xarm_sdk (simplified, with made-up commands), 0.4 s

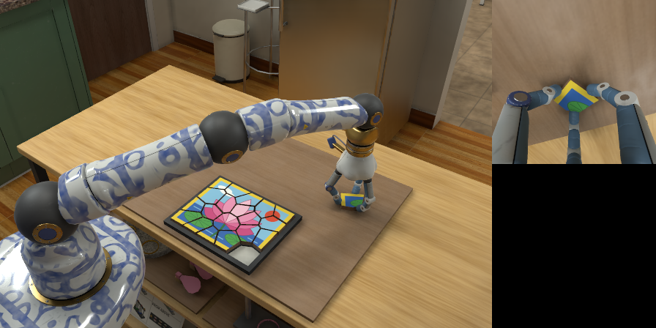R 605 -355 26, 1 0 -100, 62 -78 1, 45, tips 0 -30 146, 27 15 146, -26 15 146. Base. Camera -230 -684 828, 62 48 -62, 60 -80 -2
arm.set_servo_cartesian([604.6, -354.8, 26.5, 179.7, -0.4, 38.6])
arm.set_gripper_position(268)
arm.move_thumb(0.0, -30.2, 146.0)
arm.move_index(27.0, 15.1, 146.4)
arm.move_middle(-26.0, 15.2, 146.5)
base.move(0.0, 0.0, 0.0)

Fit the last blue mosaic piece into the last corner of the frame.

arm.set_servo_cartesian([590.3, -350.6, 55.1, 179.3, -0.2, 45.4])
arm.set_gripper_position(179)
arm.move_thumb(0.0, -22.1, 143.4)
arm.move_index(15.8, 9.5, 142.7)
arm.move_middle(-14.4, 8.6, 142.7)
